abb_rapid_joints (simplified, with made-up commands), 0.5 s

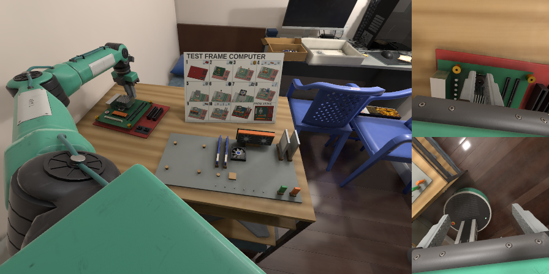R joints 113 56 -91 124 -69 98 -111, 441 -235 284, 0 0 -100, 0 -100 0, 110. L joints 55 81 -58 55 88 -84 -7, 463 830 58, 0 0 -100, 34 -94 0, 18. Torso joints 603. Base. Head 40 47. Camera 115 53 574, 52 44 -73, 64 -77 0
T_ROB_R: MoveAbsJ [113.1,56.3,-91.2,124.0,-69.2,97.6,-111.0], v10, fine, tool0;
T_ROB_R: g_MoveTo 110.0;
T_ROB_L: MoveAbsJ [54.7,81.0,-58.3,55.1,87.6,-84.0,-7.4], v10, fine, tool0;
T_ROB_L: g_MoveTo 17.6;
Set_torso [603.5];
Set_base [0.0,0.0,0.0];
Set_head [39.9,47.1];

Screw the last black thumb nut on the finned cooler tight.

T_ROB_L: MoveAbsJ [53.6,80.8,-56.7,54.4,87.1,-84.4,27.8], v20, fine, tool0;
